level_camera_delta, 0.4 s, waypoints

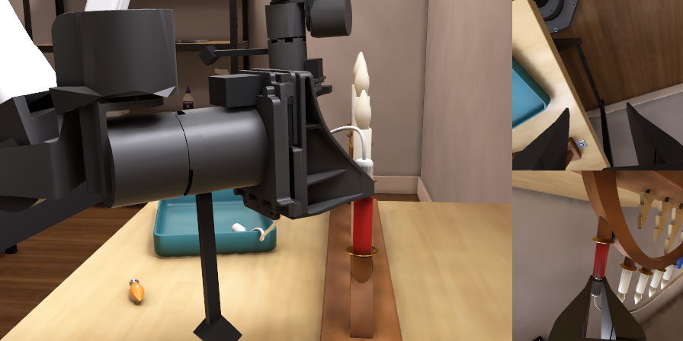R 75 126 480, 89 -2 46, -46 3 89, 13. L 12 170 973, 6 100 0, 35 -2 94, 75. Camera 257, 0 23 97, 100 1 0

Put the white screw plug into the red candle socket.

R499500502501532500496 L500500500
